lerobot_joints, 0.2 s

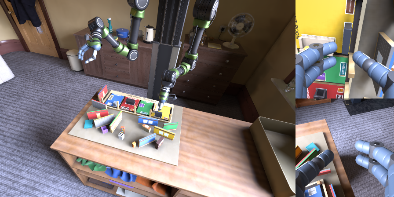R joints 40 3 138 48 -106 72, 489 -423 396, 69 -33 -64, -27 -94 20, 30, tips 0 -24 146, 12 23 147, -12 23 147. L joints -19 -6 110 -11 -69 -157, 461 98 131, -5 -5 -100, 100 4 -5, 22, tips 0 20 145, 12 -19 147, -12 -19 147. Torso joints 727. Base. Camera 1146 147 825, -72 -15 -68, -28 96 8
{"right_j1.pos": 39.6, "right_j2.pos": 2.6, "right_j3.pos": 137.5, "right_j4.pos": 48.2, "right_j5.pos": -105.8, "right_j6.pos": 71.9, "right_grip.pos": 24, "right_thumb_x.pos": 0.0, "right_thumb_y.pos": -24.1, "right_thumb_z.pos": 145.7, "right_index_x.pos": 11.5, "right_index_y.pos": 23.2, "right_index_z.pos": 146.8, "right_middle_x.pos": -11.5, "right_middle_y.pos": 22.9, "right_middle_z.pos": 146.9, "left_j1.pos": -19.4, "left_j2.pos": -6.1, "left_j3.pos": 110.1, "left_j4.pos": -11.3, "left_j5.pos": -68.6, "left_j6.pos": -156.6, "left_grip.pos": 17, "left_thumb_x.pos": 0.0, "left_thumb_y.pos": 19.8, "left_thumb_z.pos": 145.1, "left_index_x.pos": 11.5, "left_index_y.pos": -19.0, "left_index_z.pos": 146.9, "left_middle_x.pos": -11.5, "left_middle_y.pos": -19.0, "left_middle_z.pos": 146.8, "t1.pos": 726.9, "forward.pos": 0.0, "left.pos": 0.0, "turn_left.pos": 0.0}

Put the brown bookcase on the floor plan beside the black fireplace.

{"right_j1.pos": 39.6, "right_j2.pos": 1.8, "right_j3.pos": 137.0, "right_j4.pos": 47.9, "right_j5.pos": -104.8, "right_j6.pos": 70.8, "right_grip.pos": 24, "right_thumb_x.pos": 0.0, "right_thumb_y.pos": -24.0, "right_thumb_z.pos": 145.7, "right_index_x.pos": 11.5, "right_index_y.pos": 23.3, "right_index_z.pos": 146.8, "right_middle_x.pos": -11.5, "right_middle_y.pos": 23.0, "right_middle_z.pos": 146.9, "left_j1.pos": -19.4, "left_j2.pos": -6.2, "left_j3.pos": 109.0, "left_j4.pos": -11.4, "left_j5.pos": -67.3, "left_j6.pos": -156.4, "left_grip.pos": 17, "left_thumb_x.pos": 0.0, "left_thumb_y.pos": 19.8, "left_thumb_z.pos": 145.1, "left_index_x.pos": 11.5, "left_index_y.pos": -19.2, "left_index_z.pos": 146.9, "left_middle_x.pos": -11.5, "left_middle_y.pos": -19.5, "left_middle_z.pos": 146.7, "t1.pos": 745.6, "forward.pos": 0.0, "left.pos": 0.2, "turn_left.pos": 0.0}
